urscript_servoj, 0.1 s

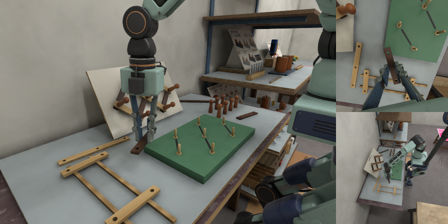R joints -65 43 -26 94 24 48 93, 396 391 821, 1 1 -100, -90 -44 -1, 21. Torso joints 291. Base. Camera 25 705 1073, 63 -69 -36, -74 -67 0
servoj([-1.1380, 0.7432, -0.4493, 1.6472, 0.4129, 0.8311, 1.6284])
rq_move(216)
set_torso([0.291])
set_base([0.000, 0.000, 0.0000])

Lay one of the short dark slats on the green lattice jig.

servoj([-1.0987, 0.6322, -0.4250, 1.8088, 0.3582, 0.7749, 1.4404])
rq_move(255)
